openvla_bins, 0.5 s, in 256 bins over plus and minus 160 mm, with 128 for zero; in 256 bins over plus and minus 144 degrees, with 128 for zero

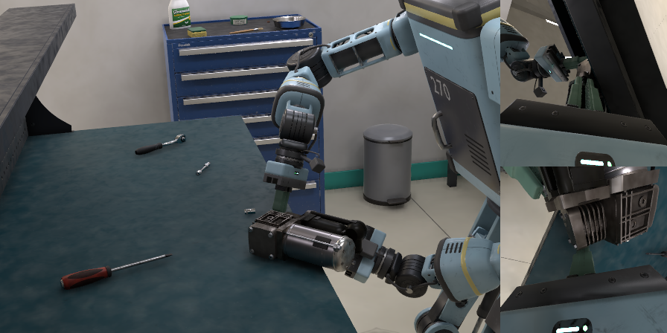R 60 115 1602, -21 98 0, -54 -11 -83, 0. L 162 152 1574, -90 -40 15, -43 82 -39, 9. Base. Camera 697, -5 -94 -34

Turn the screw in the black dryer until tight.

128 128 128 128 128 128 0 128 129 128 116 123 130 55 128 128 128
